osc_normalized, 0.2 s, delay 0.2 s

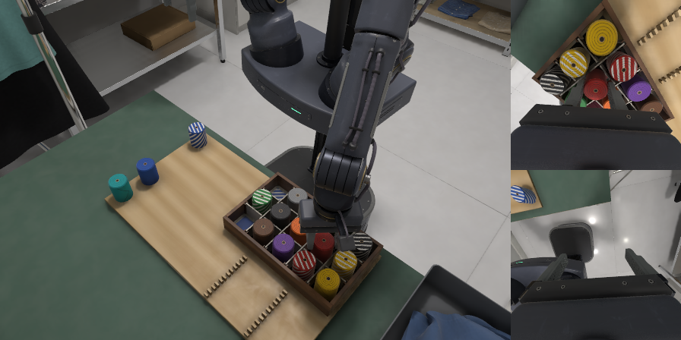R 281 -300 261, 0 0 -100, 0 -100 0, 110. L 437 392 77, 0 0 -100, 76 -65 0, 44. Base. Camera 806 611 780, -43 -49 -76, -75 66 -1

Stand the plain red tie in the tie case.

[0.000, 0.000, 0.000, 0.000, 0.000, 0.000, -1.00, 0.000, 0.000, 0.000, 0.000, 0.000, 0.000, -0.03, 0.000, 0.000, 0.000]
